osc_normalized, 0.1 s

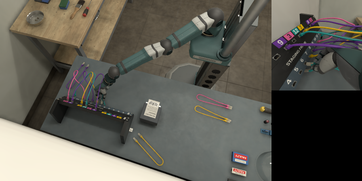R 625 614 913, -18 56 -81, 98 -1 -22, 1, tips 13 34 124, 18 56 125, 6 45 63. Base. Camera 220 932 2090, 16 -35 -93, -95 -30 -5

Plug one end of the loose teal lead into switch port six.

[0.000, 0.000, 0.000, 0.000, 0.000, 0.000, 1.00, 0.000, 0.000, 0.000, 0.000, 0.000, 0.000, 0.000, 0.000, 0.000, 0.000, 0.000, 0.000]
